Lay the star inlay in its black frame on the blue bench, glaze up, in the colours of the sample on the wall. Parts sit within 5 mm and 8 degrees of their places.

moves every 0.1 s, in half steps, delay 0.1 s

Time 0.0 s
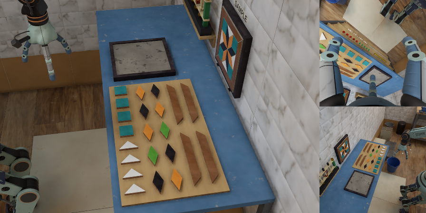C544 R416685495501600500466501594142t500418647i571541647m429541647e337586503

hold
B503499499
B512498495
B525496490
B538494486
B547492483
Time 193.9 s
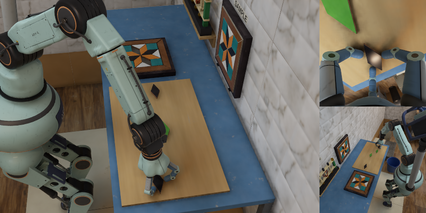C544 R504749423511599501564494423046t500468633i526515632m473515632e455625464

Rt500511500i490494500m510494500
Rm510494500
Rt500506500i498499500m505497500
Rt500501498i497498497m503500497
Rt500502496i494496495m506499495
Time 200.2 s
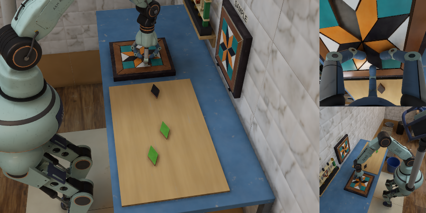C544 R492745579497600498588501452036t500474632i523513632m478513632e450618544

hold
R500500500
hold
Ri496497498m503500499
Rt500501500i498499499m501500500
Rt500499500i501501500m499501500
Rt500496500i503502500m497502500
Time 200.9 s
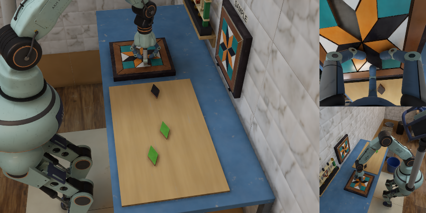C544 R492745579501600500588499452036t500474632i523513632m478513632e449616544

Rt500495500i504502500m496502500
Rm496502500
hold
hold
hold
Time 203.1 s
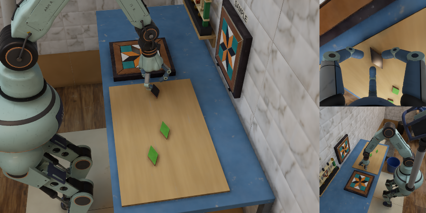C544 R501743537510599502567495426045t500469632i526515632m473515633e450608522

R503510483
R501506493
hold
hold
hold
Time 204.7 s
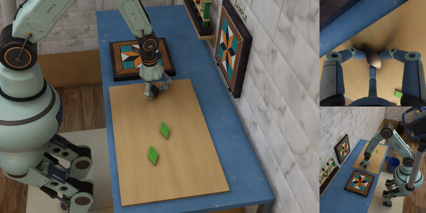C544 R502749532511599502564494423036t500474633i523513633m477512633e454612521

Rt500501498i497498497m503500497
R500504500t500503496i494496495m506499495
Ri493496494m506499494
Ri493496496m506499496
Ri494497497
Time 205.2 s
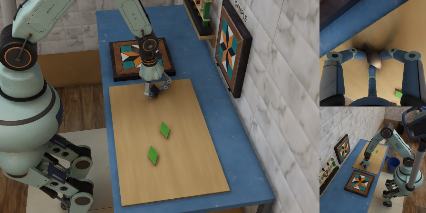C544 R502749532511599502564494423035t500475632i523513632m478511632e454611521

hold
Rt500501499i496498498m504502499
R500500500t500502499i495497498m505501499
R500492500t500501499i496497498m504502499
R500482504t500501500i495497498
R495474518498498501500
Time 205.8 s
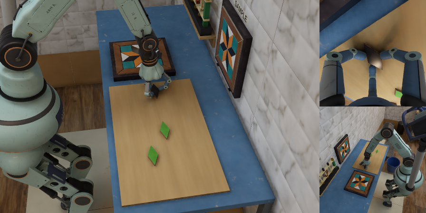C544 R502749532511599502564494423035t500475631i524513632m479512632e453611521

R489470534499494503500
R482470557498490505500
R477470574496488506500i494497497
R474476582496486506500
R473480587499484507500
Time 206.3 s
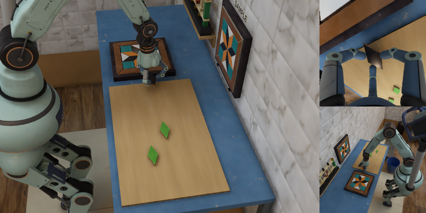C544 R498741544508600500569495428035t500475632i524513632m479512632e448607525

R472488588499484507500
R471496590499486507500i493497497m502501499
R471502590500486509500
R471502590500484509500
R471500590499484507500m503500499
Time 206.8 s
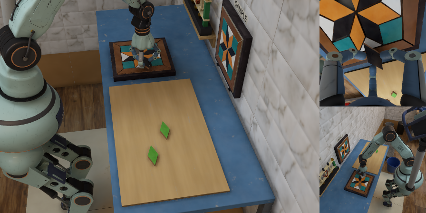C544 R490738568502600499578498438035t500475632i523513632m479513632e445609536

R472500588499486507500
R474502582501486508500
R475506575501488508500
R479510560501490506500
R486514546500492504500
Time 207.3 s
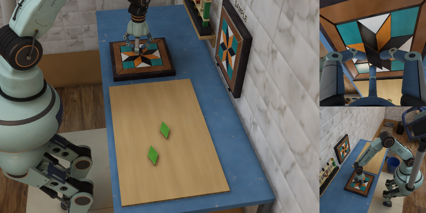C544 R483739591495600498586503449035t500475632i523513632m478512632e444615548

R492514530501494502500
R494512516
hold
hold
R500500500
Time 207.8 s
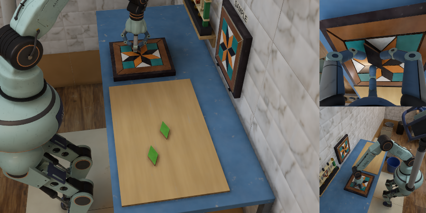C544 R480742599493600497588505453035t500475632i523513632m478512632e445619553

hold
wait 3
R501502502494504507500
R501504502490506511500
R501508502493504508500
R501510502
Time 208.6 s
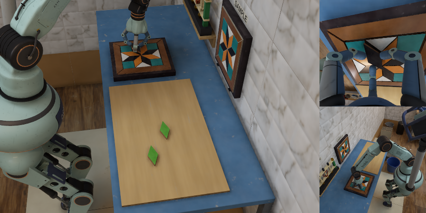C544 R480742599489599494587507451035t500475632i523513632m478512632e446621555

R501508502
R503504501501500497500
R502506499509500485500
R499508498514500474500
R495504498511500480500i493497496
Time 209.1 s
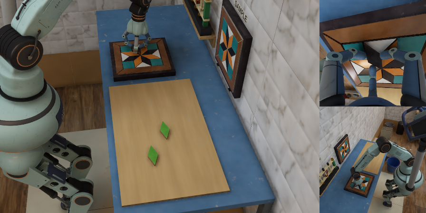C544 R481744599492600495587505450035t500475632i523513632m478512632e446621555

Ri492497496m504500499
Rt500501499i493497496m503501499
hold
R500500500i495498497m503500499
Rt500501500i498499499m501500500
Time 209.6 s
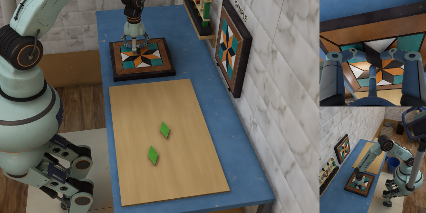C544 R480745599501600500587499451035t500475632i523513632m478513632e444618554

Rt500499500i501501500m499500500
Rt500497500i503502500m497502500
Rt500495500i504502500m496502500
Rm496502500
hold
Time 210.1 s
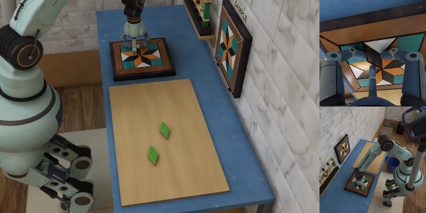C544 R480745599501600500587499451040t500472632i525515632m476514633e444618554

Rm499501500
Rt500499501i501500501
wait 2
R500492500
R500482500
R496466500
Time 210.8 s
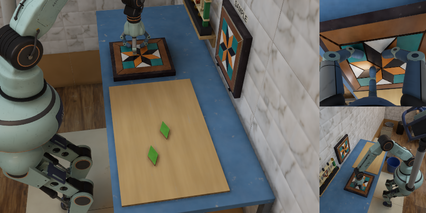C544 R480744599501600500587499451046t500469633i527516633m474515633e443618553

R488452499
R474442496
R462436493
R452440491
R448448491
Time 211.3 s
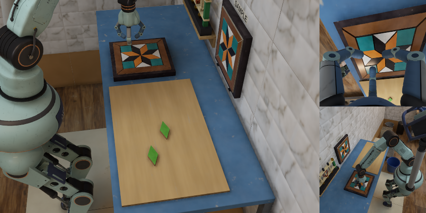C544 R474730598501600500587499451046t500469633i527516633m474515633e437609548

R457464493
R473480495
R488490499
R496498500
hold
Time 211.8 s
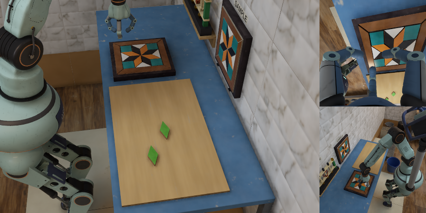C544 R466723597501600500587499451046t500469633i527516633m474515633e430602543

hold
hold
hold
hold
hold
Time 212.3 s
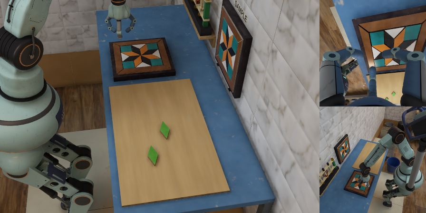C544 R465723597501600500587499451046t500469633i527516633m474515633e430602543

hold
hold
hold
hold
hold
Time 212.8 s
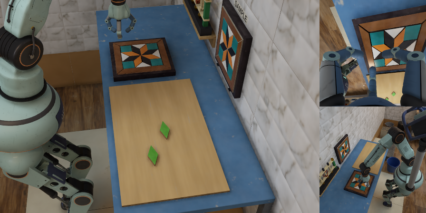C544 R465723597501600500587499451046t500469633i527516633m474515633e430602543

done
